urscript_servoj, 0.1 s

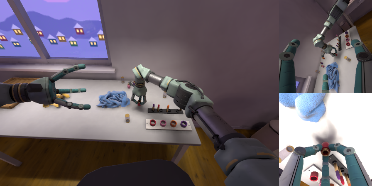R joints 80 9 -80 51 -138 106 -92, 646 -77 61, 5 1 -100, 17 -99 0, 19, tips 0 -18 145, 16 9 146, -15 9 145. L joints 44 58 -20 122 -85 62 -151, 462 163 341, 34 -91 -23, -90 -25 -35, 142, tips 0 82 147, 71 -41 147, -71 -41 147. Torso joints 320. Base. Camera 112 -8 586, 77 -10 -64, -13 -99 0
servoj([1.3911, 0.1569, -1.3878, 0.8974, -2.4170, 1.8455, -1.6028]) # right
rq_move(220) # right
set_thumb([0.000, -0.018, 0.145]) # right
set_index([0.016, 0.009, 0.146]) # right
set_middle([-0.015, 0.009, 0.145]) # right
servoj([0.7633, 1.0206, -0.3423, 2.1230, -1.4790, 1.0811, -2.6390]) # left
rq_move(0) # left
set_thumb([0.000, 0.082, 0.147]) # left
set_index([0.071, -0.041, 0.147]) # left
set_middle([-0.071, -0.041, 0.147]) # left
set_torso([0.320])
set_base([0.000, 0.000, 0.0000])

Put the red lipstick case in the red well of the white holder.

servoj([1.3822, 0.2880, -1.3671, 1.2095, -2.4678, 1.8414, -1.4310]) # right
rq_move(247) # right
set_thumb([0.000, 0.008, 0.130]) # right
set_index([-0.016, -0.010, 0.120]) # right
set_middle([0.016, -0.009, 0.121]) # right
servoj([0.7625, 1.0211, -0.3415, 2.1225, -1.4781, 1.0812, -2.6402]) # left
set_base([0.000, 0.000, -0.0001])
